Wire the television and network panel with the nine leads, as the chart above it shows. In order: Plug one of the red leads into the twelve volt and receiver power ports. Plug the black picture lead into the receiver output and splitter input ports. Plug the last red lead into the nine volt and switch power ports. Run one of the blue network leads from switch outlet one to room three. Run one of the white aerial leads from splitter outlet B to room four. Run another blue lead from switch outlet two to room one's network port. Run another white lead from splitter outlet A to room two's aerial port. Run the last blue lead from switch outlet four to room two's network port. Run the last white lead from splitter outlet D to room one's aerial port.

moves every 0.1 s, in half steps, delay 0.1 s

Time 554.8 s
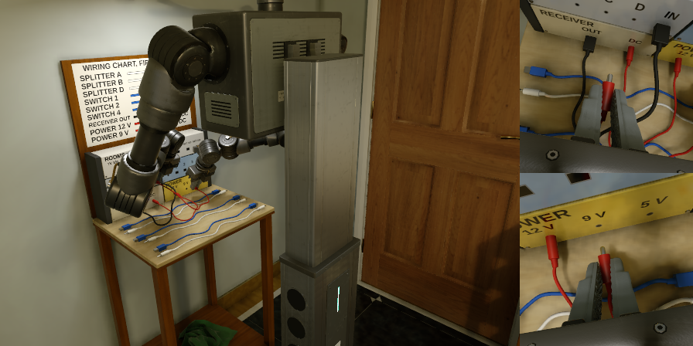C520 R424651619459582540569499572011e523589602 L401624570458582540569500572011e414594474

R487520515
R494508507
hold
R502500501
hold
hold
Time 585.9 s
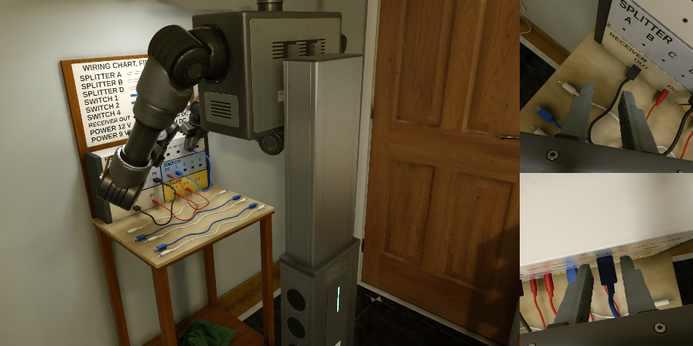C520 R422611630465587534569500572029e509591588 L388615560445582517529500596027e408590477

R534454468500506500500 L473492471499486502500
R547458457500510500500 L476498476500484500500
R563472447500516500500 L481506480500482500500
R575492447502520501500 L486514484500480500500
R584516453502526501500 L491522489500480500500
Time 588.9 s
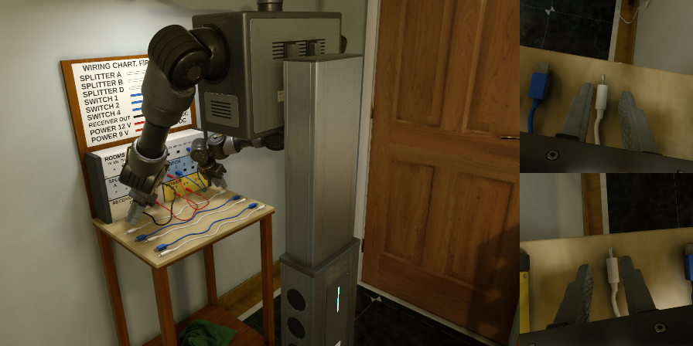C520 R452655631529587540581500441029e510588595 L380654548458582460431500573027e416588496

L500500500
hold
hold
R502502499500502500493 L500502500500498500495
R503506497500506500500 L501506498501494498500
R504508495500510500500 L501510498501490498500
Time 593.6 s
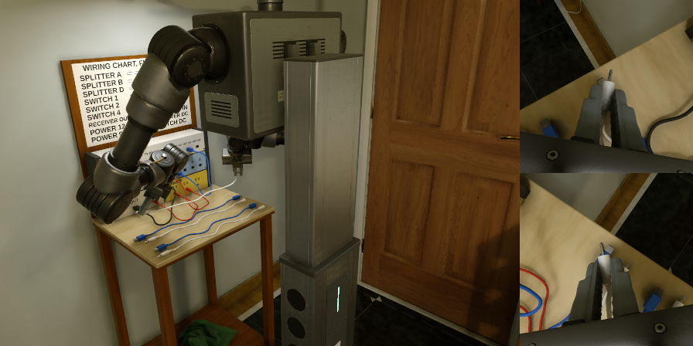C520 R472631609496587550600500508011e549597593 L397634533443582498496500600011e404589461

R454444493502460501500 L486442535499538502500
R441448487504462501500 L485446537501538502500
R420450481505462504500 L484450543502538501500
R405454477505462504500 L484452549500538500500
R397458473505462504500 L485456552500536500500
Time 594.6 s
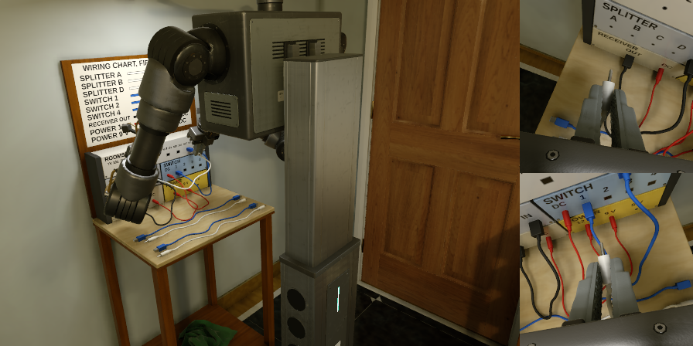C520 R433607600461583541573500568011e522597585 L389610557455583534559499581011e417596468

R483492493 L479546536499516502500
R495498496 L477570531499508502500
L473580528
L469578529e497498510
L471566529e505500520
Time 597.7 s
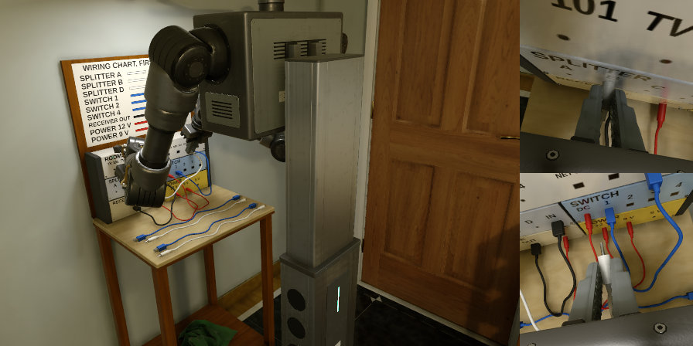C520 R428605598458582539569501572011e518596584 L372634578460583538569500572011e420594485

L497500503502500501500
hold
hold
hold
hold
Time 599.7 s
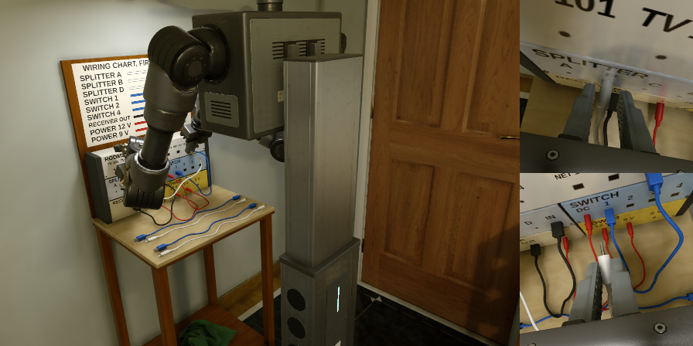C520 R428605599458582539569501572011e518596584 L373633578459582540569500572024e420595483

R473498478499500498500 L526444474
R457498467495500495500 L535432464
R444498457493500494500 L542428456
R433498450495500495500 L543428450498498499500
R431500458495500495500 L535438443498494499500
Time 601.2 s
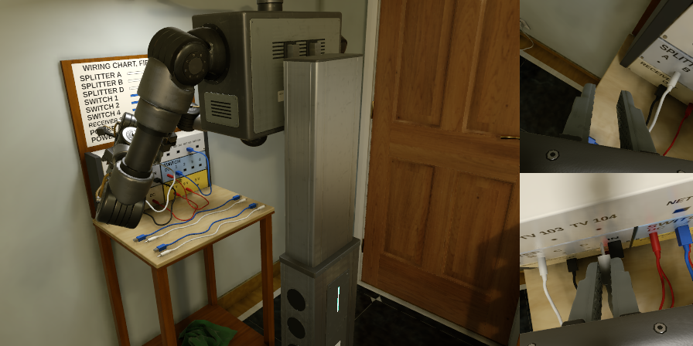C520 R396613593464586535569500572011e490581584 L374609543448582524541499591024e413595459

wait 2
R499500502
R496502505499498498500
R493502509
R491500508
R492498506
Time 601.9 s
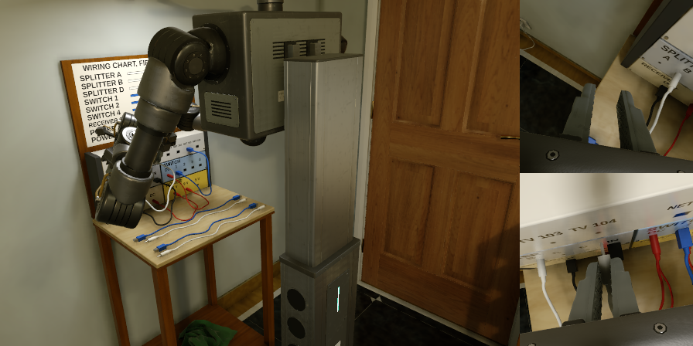C520 R395613595464587534569500573011e490580584 L373609542448582524540499591024e413595459

R492498506
R491500508
R491500508
R491500508
R491500508
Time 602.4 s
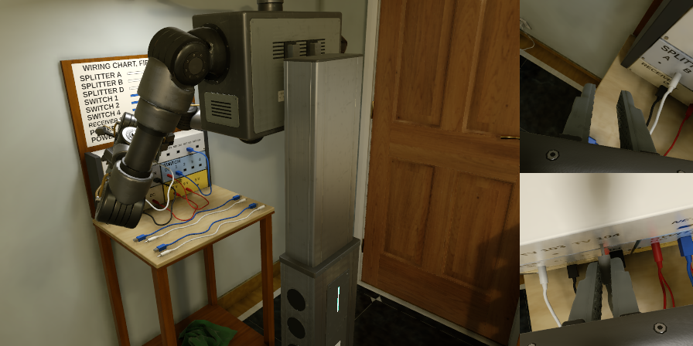C520 R393613596464587534569500573011e488578585 L373609542448582524540499591024e413595459

R491500510
R488500511
R488500511
R488500513
R485500515
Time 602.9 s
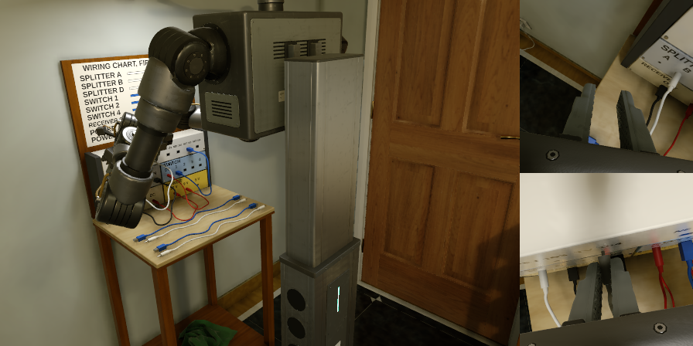C520 R392613598465587534569499573011e486577585 L374608542448582524540499591024e413595459

R482500518
R483500516
R481500517
R478500521
R495506505500500500500
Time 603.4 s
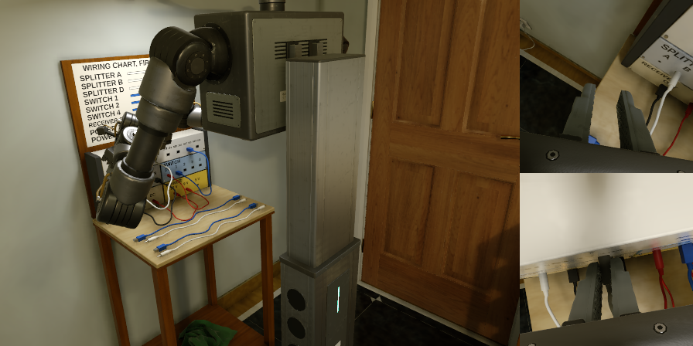C520 R391613598466588533569499573011e484575585 L374608542448582524540499591024e413595459

R495504505501500502500
hold
hold
hold
hold
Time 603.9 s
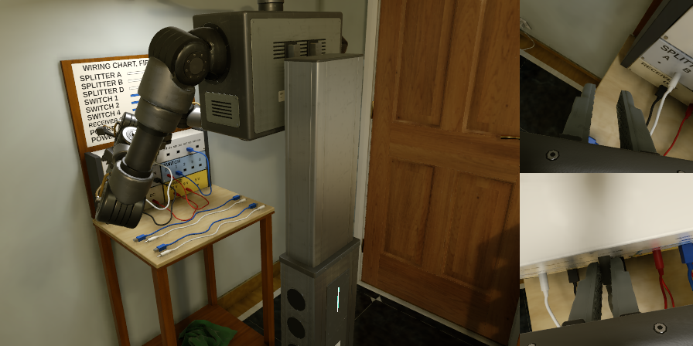C520 R391613598466588533569499573011e485576585 L374608542448582524540499591024e413595459

R495500503503500505500
R498500501
hold
hold
hold
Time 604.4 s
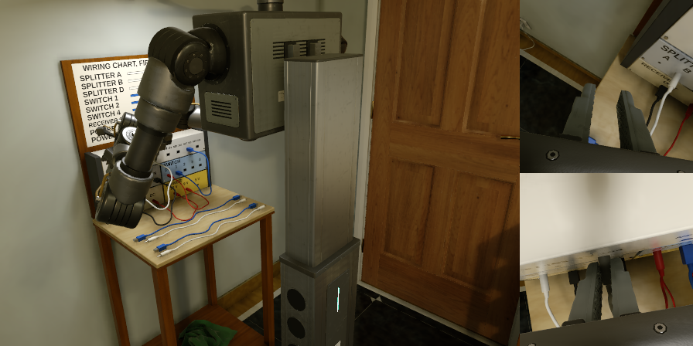C520 R391613598465587534569499572011e486576586 L373609543448582524540500591024e413595459

R499500502500500500521 L505504497500498500508
L511506497
L514508496500498500500
L518508495500496500500
L527510491500494500500
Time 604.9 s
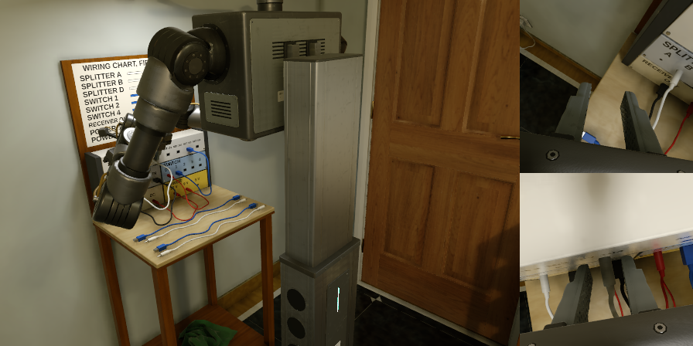C520 R391613599465587534569499572032e486576586 L375610542447582523539499592032e412594458

L534514491500494500500
L539518488500494500500
L537518488500494500500
L523512492
R500500500e504506493
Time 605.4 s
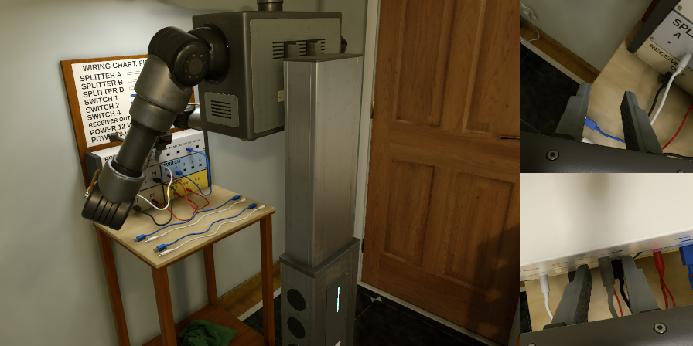C520 R391613599465587534569499572032e486576586 L384613539446582520534499594032e408592454

Re505510491 L504500501498498499500
R501494496 L519508497498496499500
R503484497 L538518490500492500500
R511470491 L544524485500490500500
R519460483 L542524485501488498500
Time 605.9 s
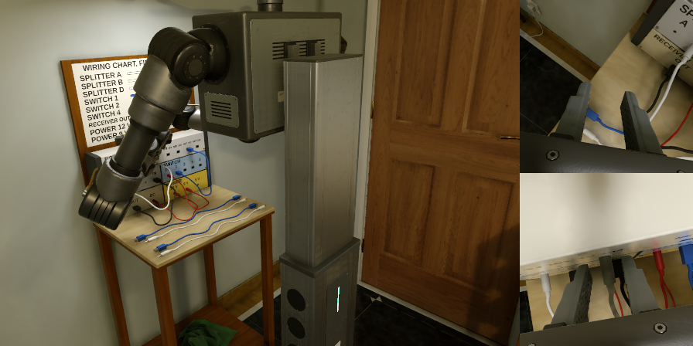C520 R391611598465587534569500572032e486578584 L389616538445582518531500595032e406591454

R534454468500506500500 L537524486501488498500
R549454458500510500500 L535526487501488498500
R563468453500514500500 L526526489499486498500
R577486457500518500500 L522528490499484498500
R586504475502522501500 L515530490499482498500
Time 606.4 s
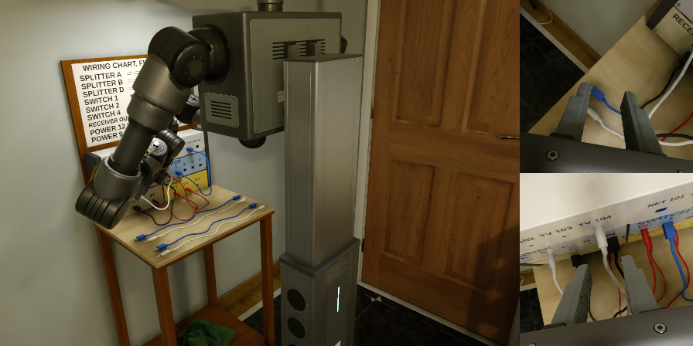C520 R401601590466587536573500568032e490583581 L398623534444582512520499598032e406591455

R592518497502522501500e562532524 L510530493501482498500
R596528519502520501500e574530533 L508530494501482498500
R598536534504520501500 L504528493501482498500
R601538541504520501500 L502530492499480496500
R601538541504518499500 L502530494499480496500
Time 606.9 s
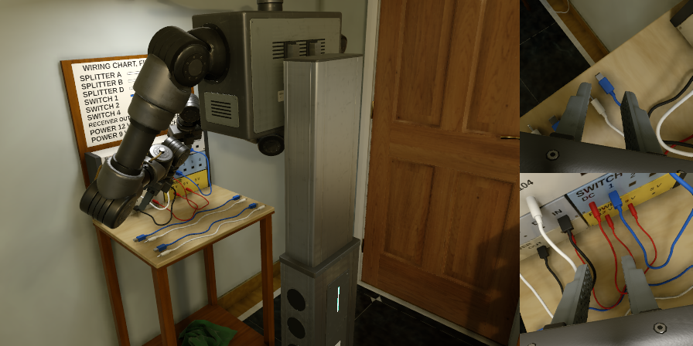C520 R425605590472585544584500554032e508591586 L400630532445583503503499600032e407592457

R599538540504518501500 L502530494501480498500
R598538542504518501500 L502530492501482498500
R598538542504518501500 L502530492501482496500
R598538542504518501500 L502530494501480496500
R589538538504520501500 L500528494501480498500
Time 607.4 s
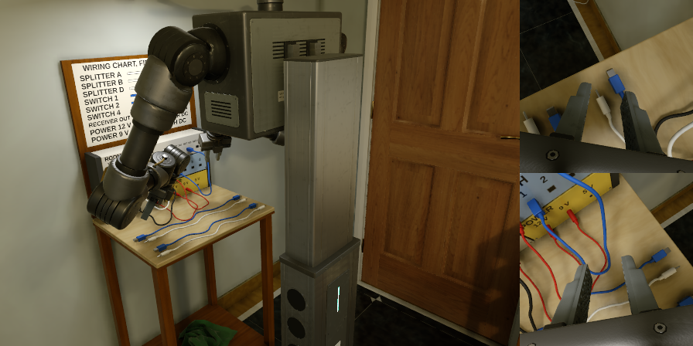C520 R451615601478583551592500539032e532594596 L401639530448585493486499599032e411594459

R578542533506524502500 L499528496499480498500
R557546525506526500500 L499528498501482498500
R541550518509530498500 L497528497501482498500
R526552510509534498500 L494524498501480498500
R515552504508536500500 L493520502501480498500
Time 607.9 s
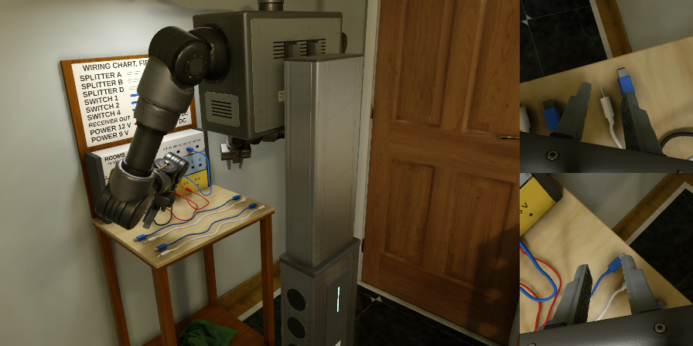C520 R470627608490580559598499518032e546591604 L400646529451586484468500595032e414595461

R513554499508536500500 L490518506501480498500
R512552501511536499500 L489516509501480498500
R514552502511536499500 L487514511500480500500
R512552503510536501500 L486512513500482500500
R503548505506536500500 L484510512500482500500
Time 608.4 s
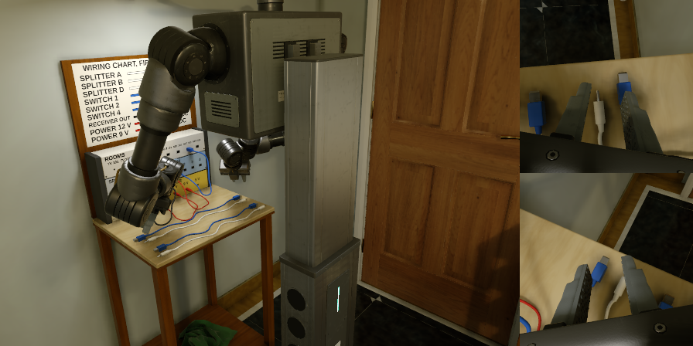C520 R474641609511574566599499485032e538591603 L398651531456587475451500587032e417597467

R495542509504538499500 L486508513500484500500
R485534515504538499500 L488508511500484500500
R476528518502536501500 L488508511500486500500
R472520517500532500500 L489506509500490500500
R475516516500528500500 L491504508500492500500
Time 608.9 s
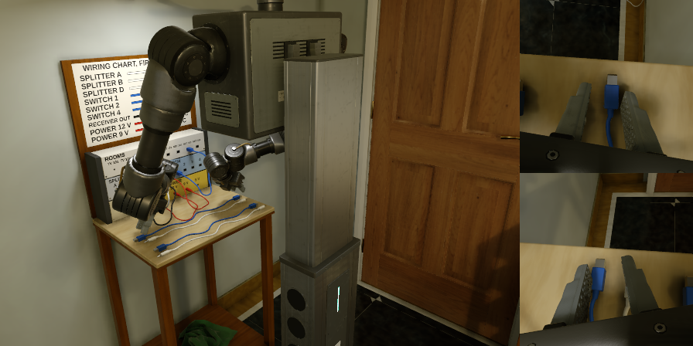C520 R471651613533571562588500453032e526593596 L394654534461587469438500579032e418596474

R482512512499522502500 L494502507502492501500
R488508507499514502500 L496502505
R495502505 L498500501500498500500
R498500501500502500500 L500500500
hold
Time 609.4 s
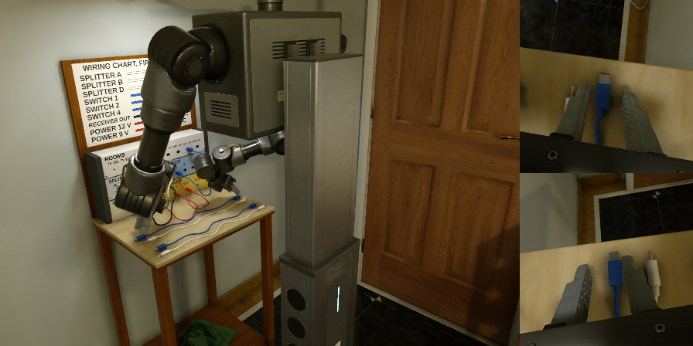C520 R467654615543571556579500438032e517592592 L393654535463587467434500575032e419596477

hold
hold
R501500498500502500493 L500502500500498500493
R503504497500504500500 L500504500499494502500
R505508495500508500500 L502508499499490502500
R500500500500500500500 L500500500500500500500
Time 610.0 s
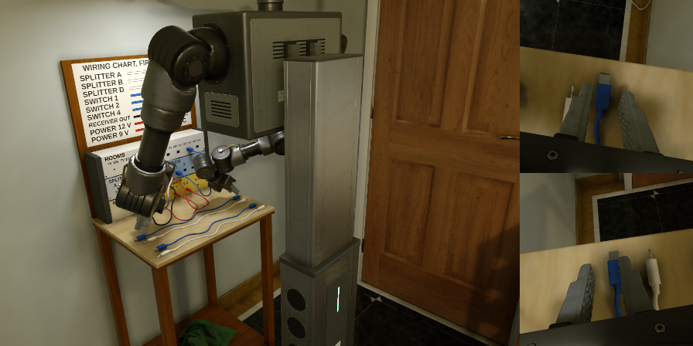C520 R467655615545571555577500437025e516592592 L392655535463586466433500574025e419596477

hold
hold
hold
hold
hold
R501502498 L500502500500498500500
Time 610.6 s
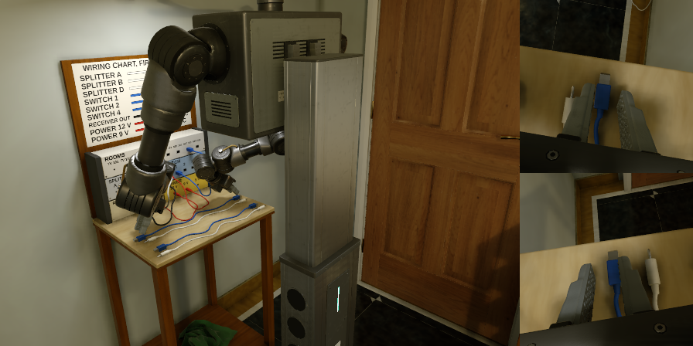C520 R467655615545571555577500437025e516592592 L392655535463586466433500574025e419596477

R503504497497498503500 L502506499500494500500
R504508495495496505500 L502508499500490500500
R504510495495496505500 L504508499500490500500
R504510495 L502508501500492500500
R503510497 L500510500
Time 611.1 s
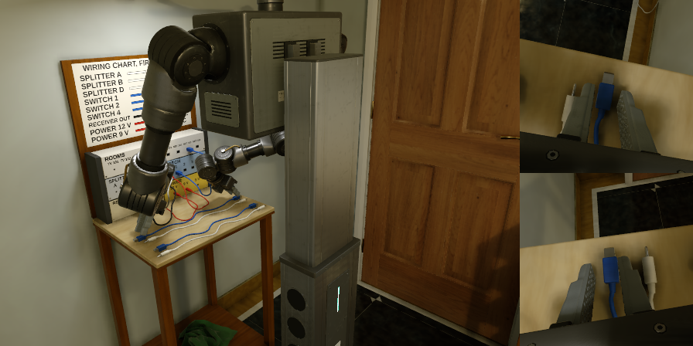C520 R468656614541574553579500438025e519593592 L393657535465586464428500570025e420596479

R502510499501500498500 L500512500
R500510500503502497500 L500510500
R500510500 L500510500
R500510500502502499500 L500510500
R502510501502502499500 L500510500
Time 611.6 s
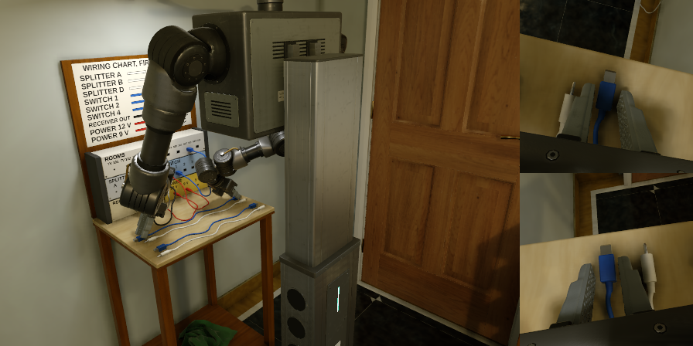C520 R468659614543572554578500438025e517593591 L393660535466586463427500569025e421596480

R500508500503502497500 L500508500
R500506500502502499500 L500506500
hold
hold
R502500501500500500475 L502500501500500500475
hold
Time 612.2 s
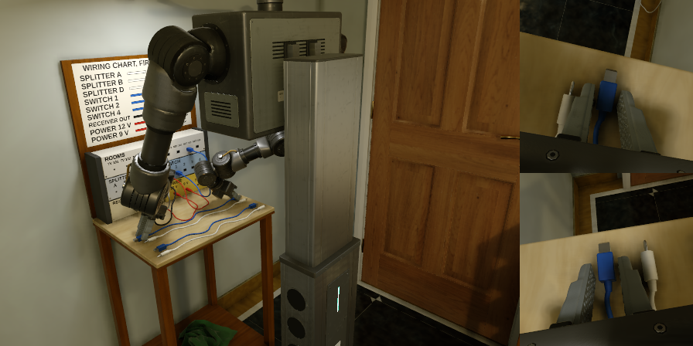C520 R468661614545571555577500436025e515593590 L393661535466586463427500569025e421596480

R500500500
hold
hold
hold
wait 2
R500494500498498501500 L500494500
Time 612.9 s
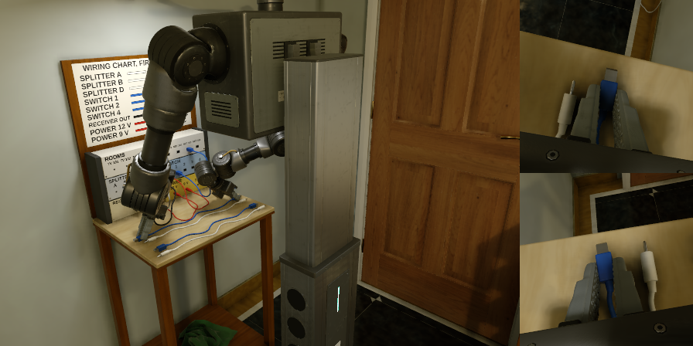C520 R468661614545571555577500436015e515593590 L393661535466586463427500569015e421596480

R500488500497496503500 L500486500500502500500
R502480499495490503500 L501478496500506500500
R505474497493484504500 L504472493500510500500
R508470494491478504500 L507468490500518500500
R512470493491472504500 L512466487500526500500
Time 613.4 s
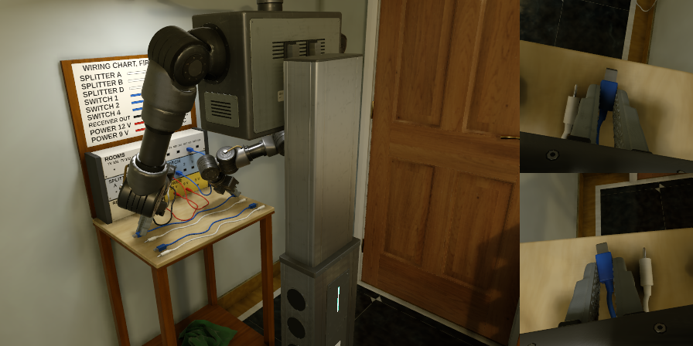C520 R469656613538575555583500444015e521594592 L393656535464587466431500573015e420596478

R515470492493466504500 L513468483500534500500
R517472490493464502500 L514470481500536500500
R518472488493464502500 L516472482498538499500
R518472488493464502500 L515470483500538500500
R515468490495462503500 L512466489500538500500
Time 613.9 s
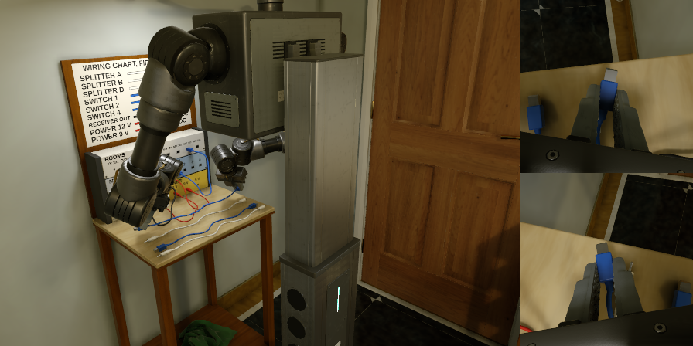C520 R472648611517580558596499472015e536594597 L397648530455587479458500591015e416596466

R509464492496462501500 L510462494500538500500
R497452495496462501500 L505456504500538500500
R488442497496464501500 L501450513500538500500
R479432500498464499500 L496444520498540499500
R472426503500462500500 L496442522498538501500e493496494
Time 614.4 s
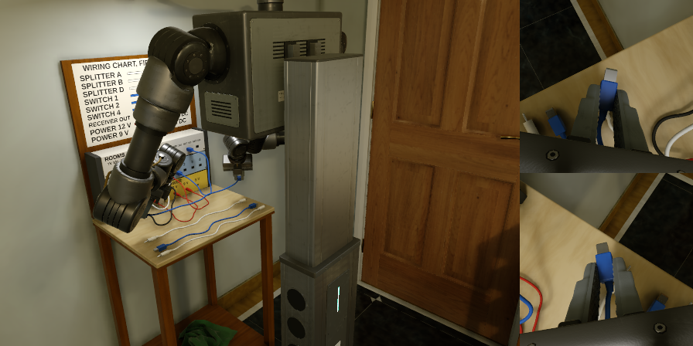C520 R472636609496582557600500506015e547593601 L399636531450587496492500600015e414595457

R462426504504462501500 L497440526499538502500e496498499
R453430503506464502500 L498440530502538501500e503502503
R441438504505464504500 L501444542502540501500
R432446504507464504500 L499448554501538502500
R422454503510462507500 L501452571503538505500
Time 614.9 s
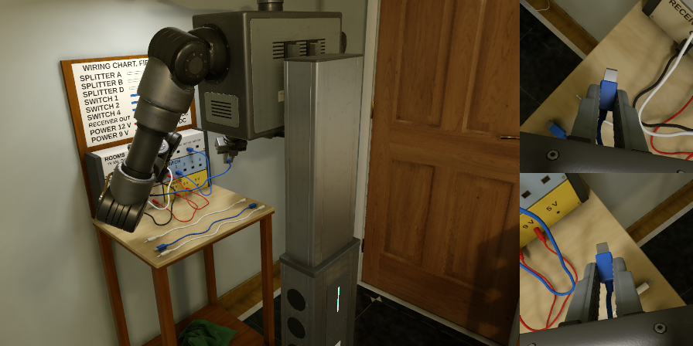C520 R460618610476580555592501539015e546594599 L399621539452586514527500596015e414596458

R420460502510464507500 L506456583502538507500
R420464504510466507500 L508456590502538507500
R422470503508466509500 L508458590505538505500
R430488505509470507500 L508462581505534505500
R440514506507478506500 L508468567505530505500
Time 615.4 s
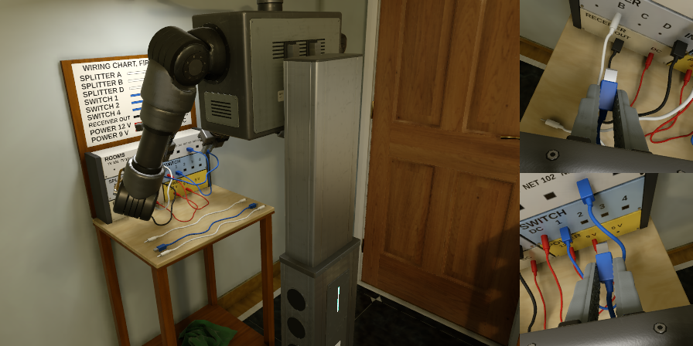C520 R440608611455573551575501566015e535591604 L400610561455584532558500582015e418596472

R453546514503486503500 L505476549503522503500
R463572519499492502500e472428575 L503484532502514501500
R468586524e469436558 L501492517
R471584529
R473568530
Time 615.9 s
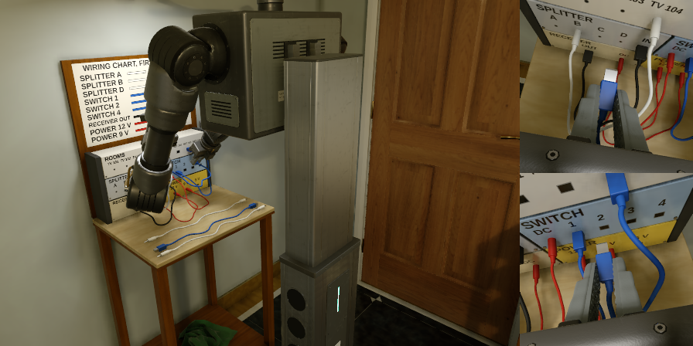C520 R428623615449571549569500572015e526574621 L401605571459582539569500572015e422596481

R475548528500500500500
R482532520
R488520513
R496512507
hold
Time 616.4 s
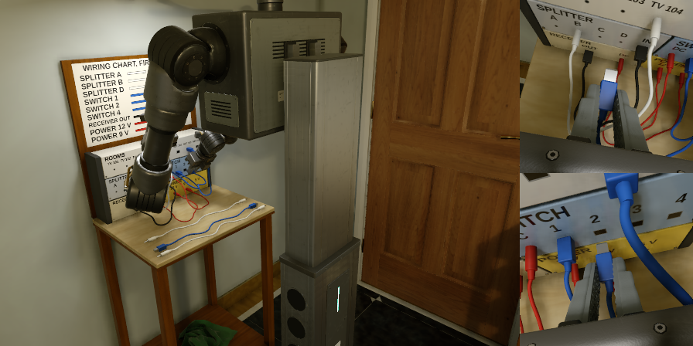C520 R423633621449571549569500573015e520571621 L401605571459582539569500573015e422596481

hold
hold
R498500501
R495500505
R492498506
R492498506
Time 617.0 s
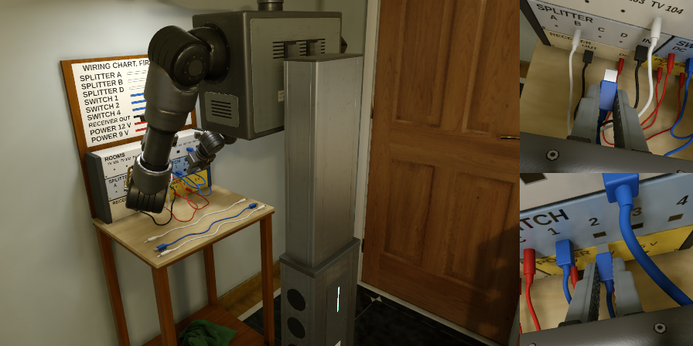C520 R422634622449571549569500572015e519571621 L401605571459582539569500573015e422596481

R492500506
R492500506
R491500508
R491500508
R491500508
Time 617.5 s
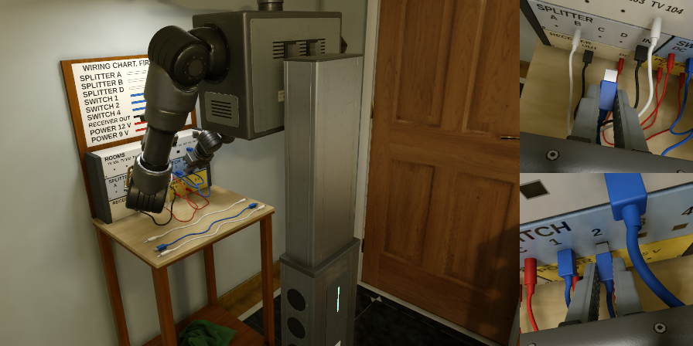C520 R420634624449571549569500572015e518571621 L401605571459582539569500573015e422596481

R491498508
R491498510
R488500511
R486500513
R486500513
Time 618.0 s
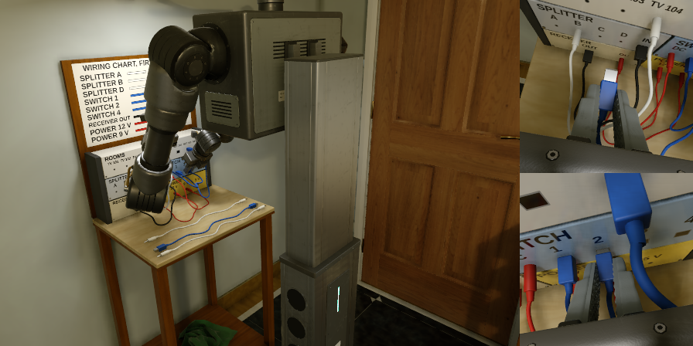C520 R419634625449571549569500572015e517571621 L401605571459582539569500573015e422596481

R483500516
R482500518
R480500519
R497502503500500500500
hold
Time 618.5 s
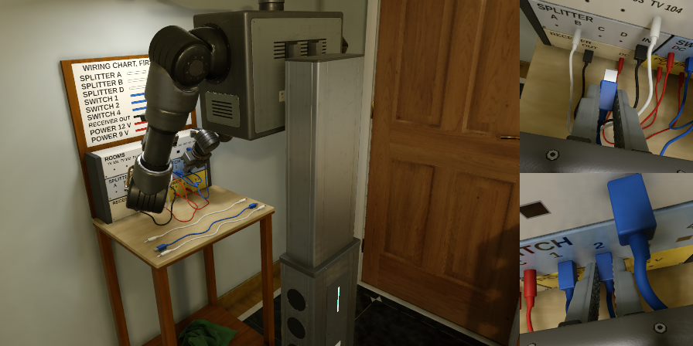C520 R418634626449571548569500572015e516571620 L402605570459582540569500573015e422596481

hold
hold
hold
hold
R498500499499500502500
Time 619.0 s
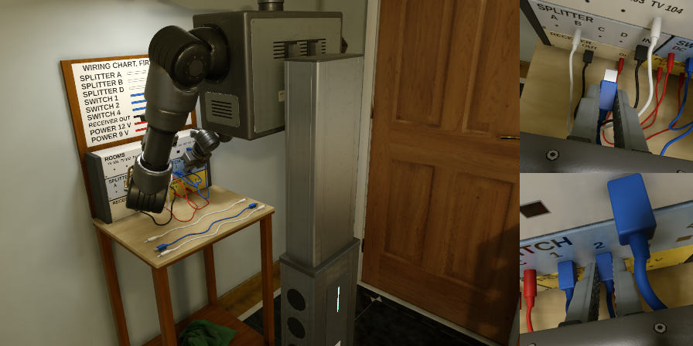C520 R418634626449571549569500572015e516571620 L401605571459582539569500573015e422596481

R501500498
hold
hold
hold
hold
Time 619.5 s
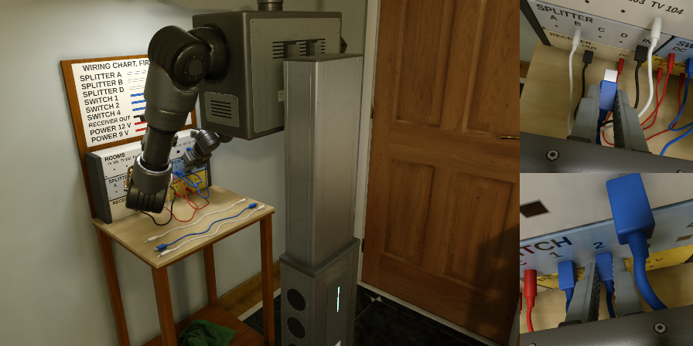C520 R418634626449571549569500572015e516571621 L401605571459582539569500573015e422596481

R502500499500498500512
hold
hold
hold
R500500500
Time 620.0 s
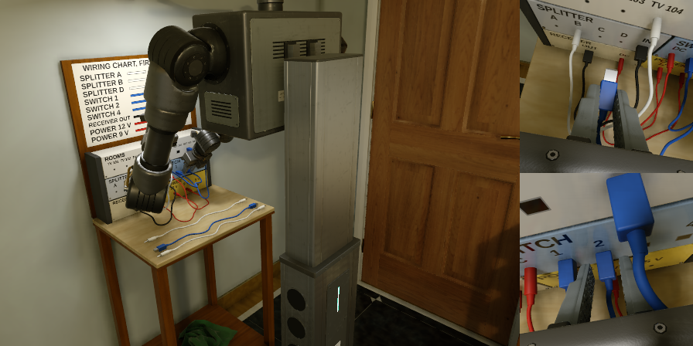C520 R418634625448571548569500573027e517570621 L401605571459582539569500573015e422596481

R501494498
R505486495 L501500502
R513474489 L507500510
R520462481 L517498521498500499500
R529448473 L532498540497500497500
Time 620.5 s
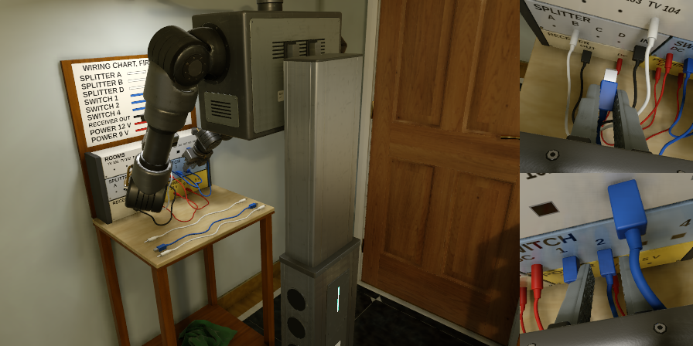C520 R420630624448571548569500573027e518570622 L402605572459582539569500573015e422596482

R537436465 L546496559497500495500
R542430462 L556498572495500495500
R544428463500502500500 L560498581495502496500
R548436476498506499500 L550502581495502496500
R555448495497510497500 L533506576497500495500
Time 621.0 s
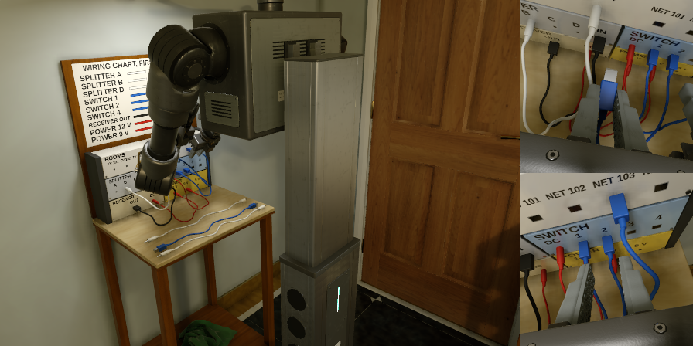C520 R430612615448571548569501572027e527578617 L415605590462585536569501572015e424591498

R560466515493516494500 L510518567
R567482527492522491500 L489528561498494501500
R574496546493528490500e519540426 L471532552
R578506564493530490500 L462528539
R570510561490528491500 L471520527
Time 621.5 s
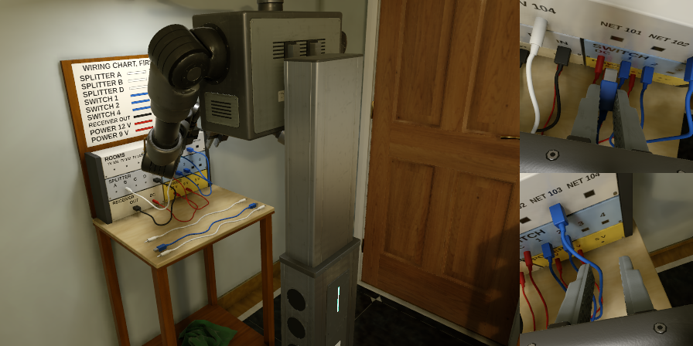C520 R448607623461577551580502560027e535598589 L414610605463586534569501573015e426583512

R562508551492526491500 L481512515
R544504535495518495500 L492504506
R529502523497512495500
R516502511
hold
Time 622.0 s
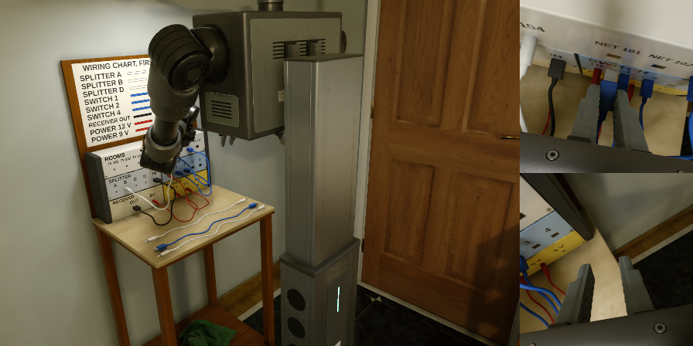C520 R460609633474582551589500545027e536600583 L410613608463586535569500573015e425581514

hold
hold
hold
L496500501
L492500506
L491500508
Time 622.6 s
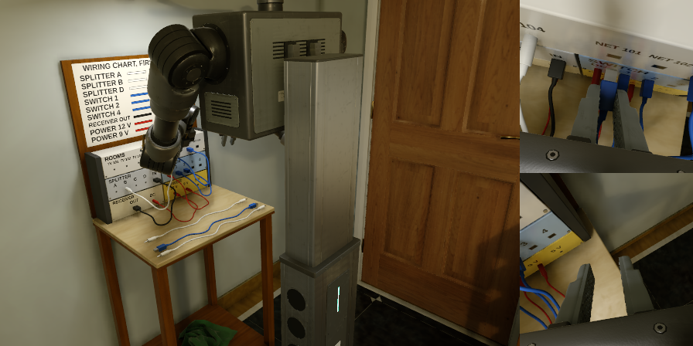C520 R461609634474582551589500545027e536600584 L410613609463586535569500573015e424581514

L491500508
R500500500 L492500506
L492498506
L492500506
L491500508
